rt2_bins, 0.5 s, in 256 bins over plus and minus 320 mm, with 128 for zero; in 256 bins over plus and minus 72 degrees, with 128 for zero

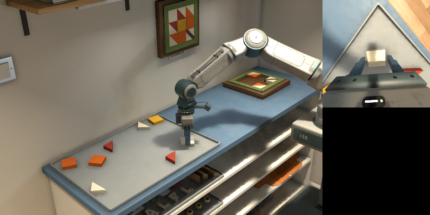R 511 -410 35, 0 0 -100, 68 73 0, 69. Base. Camera 1578 630 918, -60 -67 -44, -73 68 -5

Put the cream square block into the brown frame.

0 128 128 127 127 128 129 137 128 128 128
